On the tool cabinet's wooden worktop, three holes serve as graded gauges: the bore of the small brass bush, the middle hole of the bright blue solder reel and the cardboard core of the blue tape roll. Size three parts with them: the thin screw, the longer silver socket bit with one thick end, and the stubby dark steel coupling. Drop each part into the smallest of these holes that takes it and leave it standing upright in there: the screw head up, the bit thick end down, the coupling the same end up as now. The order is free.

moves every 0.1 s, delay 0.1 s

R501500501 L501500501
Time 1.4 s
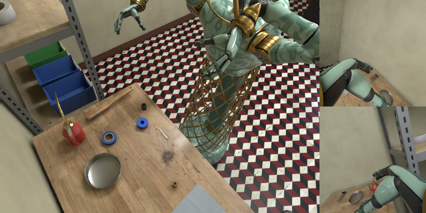C555 R470629435523539411405491471081t513490603i518589604m503590605e514581459 L526597360411545495486484598081t513510603i518411604m503411605e607593361

R501502501 L501502501
R501506501e499507499 L501506501e498507500
R501512501e500514499 L501512501e498513500
R500518501e499519499 L501518502e498518500
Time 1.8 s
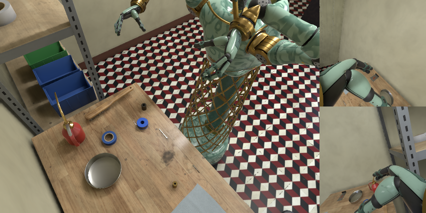C555 R470632435523539411405491471081t513490603i518589604m503590605e513583458 L526600360411545495486484598081t513510603i518411604m503411605e607596360

R500523501e496522500 L501523502e499521499
R501525501e496523500 L501525501e499522499
R501524501e497523499 L501523501e499521499
R501521501e498522499 L501520501e499520500
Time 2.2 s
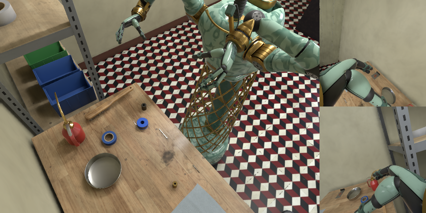C555 R470644435523539411405491471081t513490603i518589604m503590605e512593459 L526612360411545495486484598081t513510603i518411604m503411605e607605360

R501519501e499521499 L501519501e498520500
R502518501e501520499 L501518501e498520500
R501520501e499521500 L501520501e498521499
R501521501e498521500 L501521501e499521499
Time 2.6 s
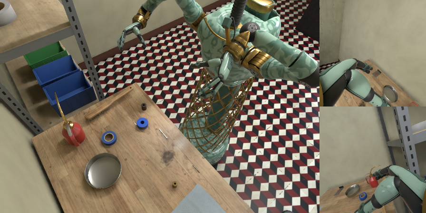C555 R470652435523539411405491471081t513490603i518589604m503590605e512602459 L526620360411545495486484598081t513510603i518411604m503411605e607614360

R501520501e499521499 L501520501e499520500
R501518501e500521499 L501518501e499519500
R501518501e500520499 L501518501e498519500
R501519501e499520499 L501519501e498519500
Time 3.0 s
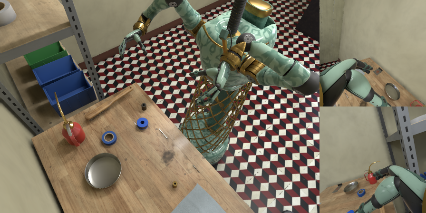C555 R470660435523539411405491471081t513490603i518589604m503590605e512611459 L526629360411545495486484598081t513510603i518411604m503411605e607623360

R501520501e499520499 L501519501e498519500
R501518501e500520500 L500517501e498519500
R500513501e504518499 L500513501e498518501
R500506501e503511499 L501507501
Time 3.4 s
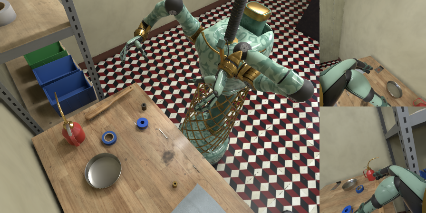C555 R470669435523539411405492471081t513490603i518589604m503590605e513619459 L526637360411545495486484598081t513510603i518411604m503411605e607631360

hold
hold
hold
hold
hold
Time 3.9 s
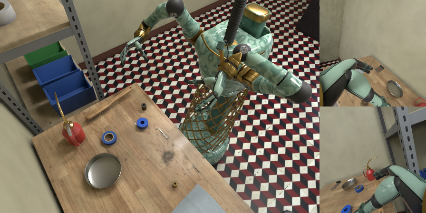C555 R470668435523539411405491471081t513490603i518589604m503590605e514620459 L526637360411545495486484598081t513510603i518411604m503411605e607632361

Li499500500m500507500
Li497500500m500525495
Li496500500m501544478
Li496500500m502543461
Li498500500m500525465
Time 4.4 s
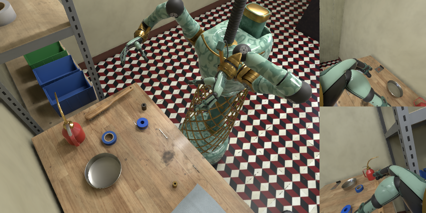C555 R470668435523539411405491471081t513490603i518589604m503590605e514620459 L526637360411545495486484598069t513510603i515411604m505447592e607632361

hold
Lm501502494
Lm501501497
L501501501500499500500t500496501i499504501
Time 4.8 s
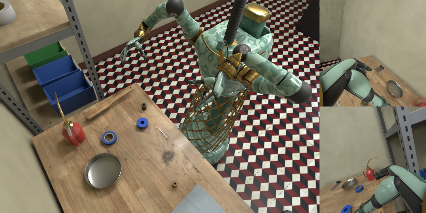C555 R470668435523539411405491471081t513490603i518589604m503590605e514620459 L526637360411545495486484598061t513511603i513411604m505463564e607632361

L502504500500497499500t500491500i499511498
L502510498501493498500t500488495i500511495
L503519494503487497500t500487489i500514487
L503526491504483495500t500488487i500511488
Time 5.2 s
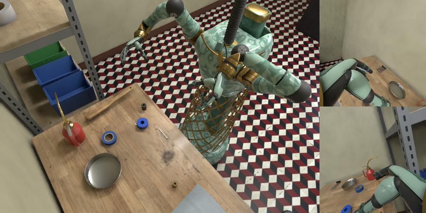C555 R470668435523539411405491471081t513490603i518589604m503590605e514620459 L526640358413547489478483596043t513499602i513424601m505464563e605630361

L503532489505479493500t500489491i500510493
L504536488506475493500t500489496i501509498
L504537487506474493500t501490499i502511500
L504537487506474492500t502490499i501505499e468495507
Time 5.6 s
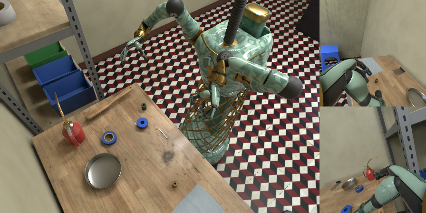C555 R470668435523539411405491471081t513490603i518589604m503590605e514620458 L528655352426557465446479581022t513485591i514438592m505464563e594628363

L504537487506474492500i500505500e468494511
L504537486506475492500t499502499i500503499e467495514
L504537485506475493500t500495497i502511495m500500498e465502510
L504537485506474493500t499500500i500501500m499500500e464512504
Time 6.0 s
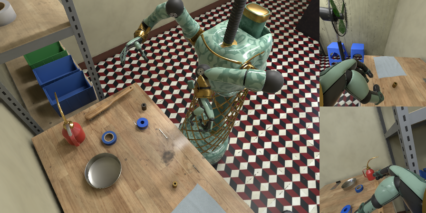C555 R470668435523539411405491471081t513490603i518589604m503590605e514620459 L530674344455570444414482547012t514479590i515446590m506464562e580626368

L504538485506474492500t500498501e463517504
L504537485506475493500t500498500i500502501m500500501
L504537485505475493500t501500501i500498501
L504538485506475493500
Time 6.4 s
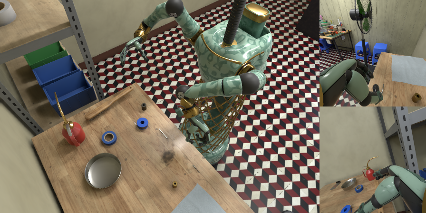C555 R470668435523539411405491471081t513490603i518589604m503590605e514620459 L532689338483578439401489513008t514476590i515447591m505464562e564636368

L503536486505477494500e469541502
L503533488504481495500e473541506
R502500501 L502526493503487497500
L502519497502492498500
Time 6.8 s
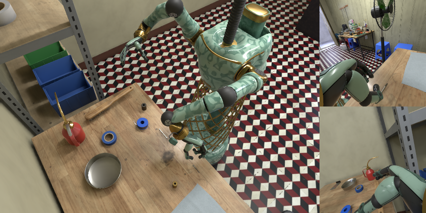C555 R470669435523539411405491471081t513490603i518589604m503590605e514620459 L534706332512583445402499478010t515477591i515444592m505464562e553653369

L503510500
hold
hold
hold
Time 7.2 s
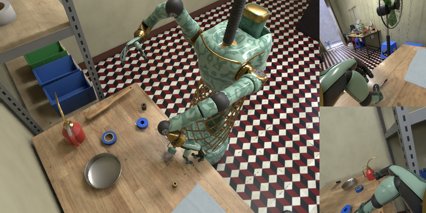C555 R470668435523539411405491471081t513490603i518589604m503590605e514620459 L534709332514583446403500475011t515477591i515444592m505464562e552656369

hold
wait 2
L504499501
hold
hold
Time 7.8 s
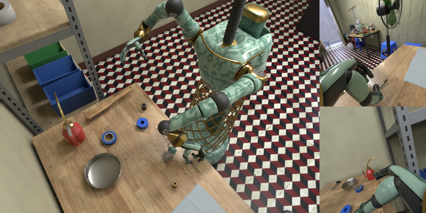C555 R470669435523539411405491471081t513490603i518589604m503590605e514620459 L534709331514583446403500475011t515477591i515444592m505464562e553656368

L502502500
L502509496
L502515493500501500500
L502515495
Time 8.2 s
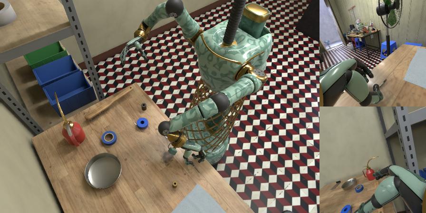C555 R470668435523539411405491471081t513490603i518589604m503590605e514620459 L534711330514583446403500475011t515477591i515444592m505464562e552660369

L502512499
L503507501
Lt499500500
L503502500
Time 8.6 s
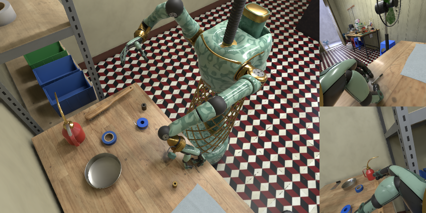C555 R470668435523539411405491471081t513490603i518589604m503590605e514620459 L534715329514583446403500476010t516477591i515445591m505464562e551662369

hold
Lt498500500i499500501
hold
L503501500t498500500
L503500501
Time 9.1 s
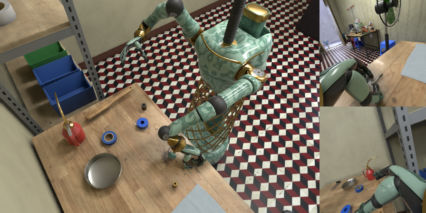C555 R470668435523539411405491471081t513490603i518589604m503590605e514620459 L534715329514583446403500476010t515477590i515445591m505464562e551662369

Lt498500500
hold
hold
Lt500495500i500505500
Li501505500
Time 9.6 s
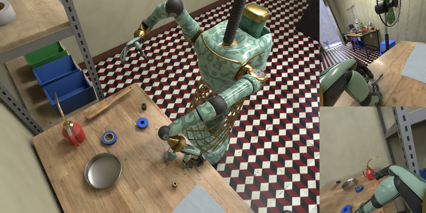C555 R470668435523539411405491471081t513490603i518589604m503590605e514620459 L534715329514583446403500476009t514476590i515446592m505464562e551662369

Li501505500
L503500500i500505500
Li500505500
Lt500499501i500505500
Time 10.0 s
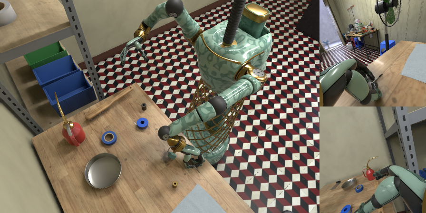C555 R470669435523539411405491471081t513490603i518589604m503590605e514620459 L534715329514583446403500476001t514471590i515453592m505464562e551662369

Lt500497500i501505499
Lt500496500
Lt500496500
Lt500499500
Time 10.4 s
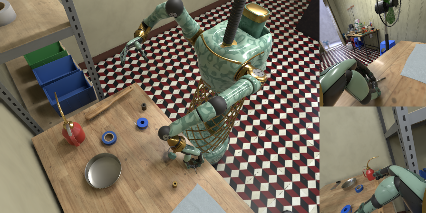C555 R470668435523539411405491471081t513490603i518589604m503590605e514620459 L534715329514583446403500476000t515469590i516457591m505464562e551662369

Lt500499499i500502499m500500499
Lm500500498
Lt500498499i500503499m500500497
Lm500500497
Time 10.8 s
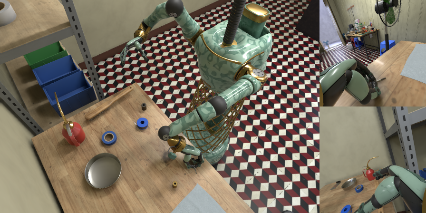C555 R470668435523539411405491471081t513490603i518589604m503590605e514620459 L534715329514583446403500476000t515469590i516457591m505464560e551662369

hold
Lm500500498
L502500501
hold
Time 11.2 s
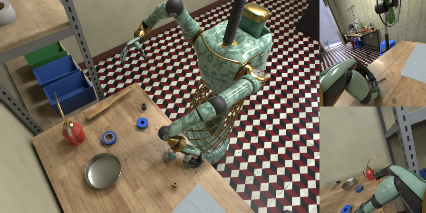C555 R470668435523539411405491471081t513490603i518589604m503590605e514620459 L534715329514583446403500476000t515469590i516457592m505463558e551662369

hold
L502489501500499501500
L502475500500498503500
L500462498501495506500
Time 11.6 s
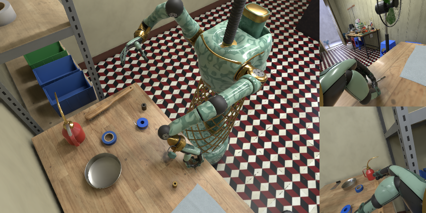C555 R470669435523539411405491471081t513490603i518589604m503590605e514620459 L534710329513583446403498475000t515469590i516457592m505464558e552658368

L497456497501492510500
L496465500502487515500
L495480505503483519500
L495500507503481521500
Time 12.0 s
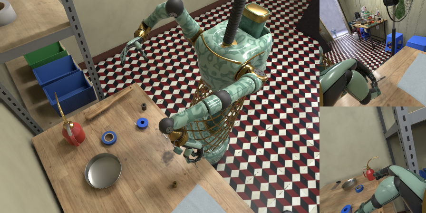C555 R470668435523539411405491471081t513490603i518589604m503590605e514620459 L530695328504587451412479457000t515469590i516457592m505464558e553653369

L496515509503481522500m500500499
L494518510503481523500
L492516509503481523500
L490514506503481522500
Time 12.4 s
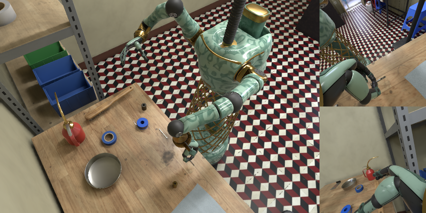C555 R470668435523539411405491471081t513490603i518589604m503590605e514620459 L525703332486587453445454431000t515469590i516457592m506463557e563648361

L489512504503481522500
L487508502503481522500t500496499i501504498
L486505500504482522500i501504497m500499499
L487503497504482522500m500499498
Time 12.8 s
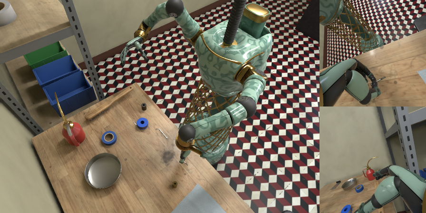C555 R470668435523539411405491471081t513490603i518589604m503590605e514620459 L519706332473583451480446419000t515469591i516457592m506463556e572648356

L488500494503481522500
L488496492503481523500
L489493491503481523500t500497498i500503498m500500501
L491491488503482522500
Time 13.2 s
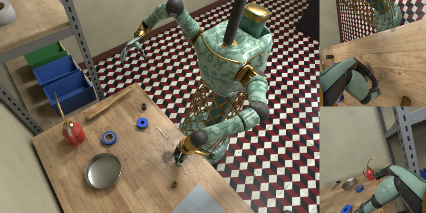C555 R470668435523539411405491471081t513490603i518589604m503590605e514620459 L512704327460573444528452417000t514469591i516457591m506463555e582648352

L493489486503482522500
L496487484503481522500m500501501
L498485483503481522500
L501483482502481522500
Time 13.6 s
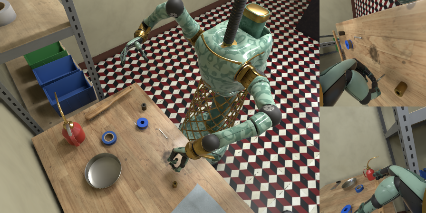C555 R470668435523539411405491471081t513490603i518589604m503590605e514620459 L510697319455561435564471429000t514469591i516457591m506463556e592650350

L504483481502481522500
L505490483503483520500
L504500487502485518500
L503510493501489513500
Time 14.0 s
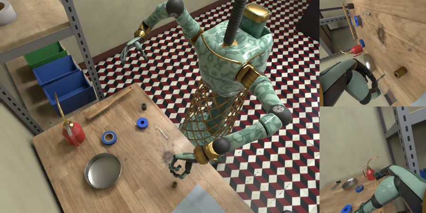C555 R470668435523539411405491471081t513490603i518589604m503590605e514620459 L512694311456551426584493445000t514469591i516457591m506464557e597649350

L501516498501493508500
L500511501
L501503502
hold
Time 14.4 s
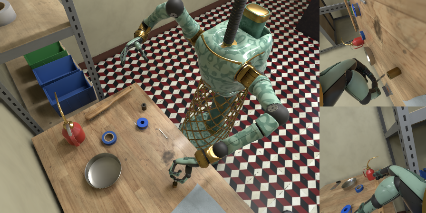C555 R470668435523539411405491471081t513490603i518589604m503590605e514620459 L512699310457549424587500451000t514469591i516457591m506464557e595648350

hold
hold
hold
L499499503
L499499504
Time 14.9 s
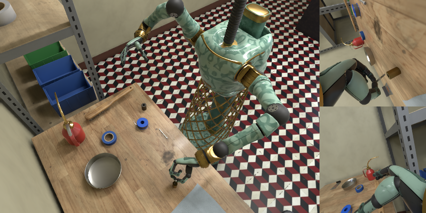C555 R470668435523539411405491471081t513490603i518589604m503590605e514620459 L512699310457549424587500451000t514469591i516457591m506464557e594648350

hold
hold
L500499502497500501500e497502499
L500500502493500501500
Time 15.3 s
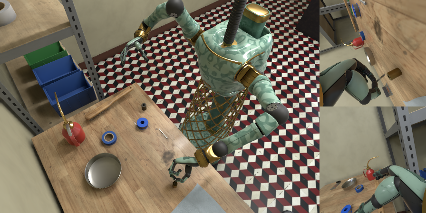C555 R470668435523539411405491471081t513490603i518589604m503590605e514620459 L512698311457548424587500451000t514469591i516457591m506464557e594648351

L500501502489500501500
L500500502487501502500
L500500501488501501500t501497498i501502499m500500501
L500501501490500501500
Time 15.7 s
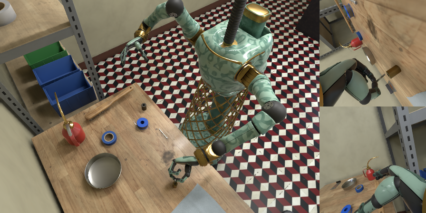C555 R470668435523539411405491471081t513490603i518589604m503590605e513620459 L512698310455533417587492451000t514469591i516457591m506464557e590646351

L500500501493500501500
L501500501496500500500
L501499502498500500500
hold
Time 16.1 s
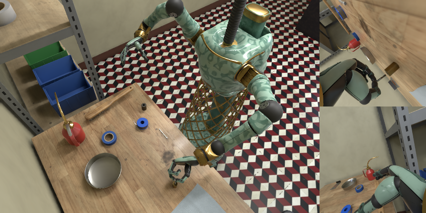C555 R470668435523539411405491471081t513490603i518589604m503590605e513620459 L512698310455526415587489451000t515469590i517457592m506464557e589645352

hold
hold
L501500501503500503500
L501501501505500505500
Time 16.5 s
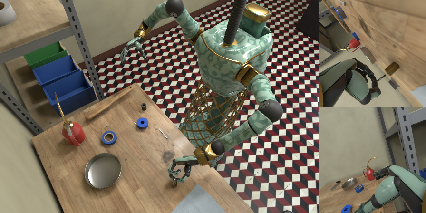C555 R470668435523539411405491471081t513490603i518589604m503590605e513620459 L512698310455527415587492451000t515469590i517457592m506464557e589646351

L502502501505499505500
L502502500504499505500
L501505501
L501507502
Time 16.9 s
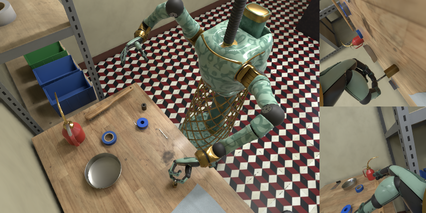C555 R470668435523539411405491471081t513490603i518589604m503590605e513620459 L512700310454529416588500452000t515469590i517457592m506464557e591649350

L501509502
L501509502
hold
L501501502
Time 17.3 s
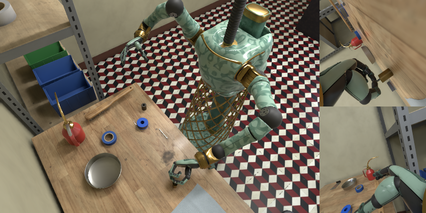C555 R470668435523539411405491471081t513490603i518589604m503590605e513620459 L512704310454529416588500452000t515469590i517457592m506464557e590651350

hold
hold
Lt500498499i500502499
Lt500499500i500501500
Lt500501500i500499500
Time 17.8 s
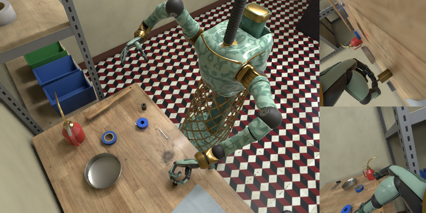C555 R470668435523539411405491471081t513490603i518589604m503590605e513620459 L512704310454529416588500452000t515469591i517457592m506464557e590652349

Lt500502500i500498500
Lt500504500i500496500
Lt500506500i499491500m500500502
Lt500503500m500500503
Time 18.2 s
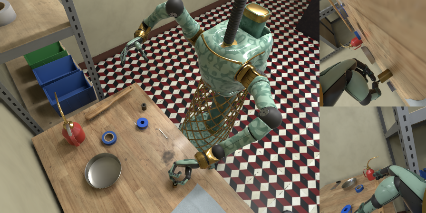C555 R470668435523539411405491471081t513490603i518589604m503590605e513620459 L512704310454529416588500452002t515472591i517453592m506464558e590652349

Li499494500m500500504
Li499498500
Li499499500
hold
hold
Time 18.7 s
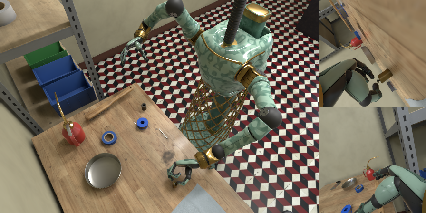C555 R470668435523539411405491471081t513490603i518589604m503590605e513620459 L512704310454529416588500452006t515474591i515447592m506464562e590652349

hold
L504490508501500500500t499508500i499492500
L507479514502501500500t498516501i498484500
L507465516505504499500t498521507i498479507m500500501
L506455517510507497500t499516506
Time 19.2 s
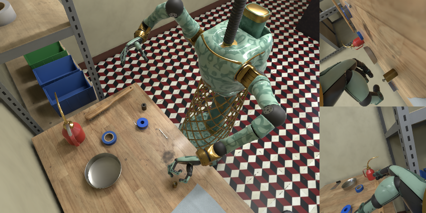C555 R470668435523539411405491471081t513490603i518589604m503590605e513619459 L514698314453531418587501450022t514484592i514436592m506464562e596645351

L506457524516511495500
L508466531520514493500t500504501
L510476533522515492500
L511485534523516492500
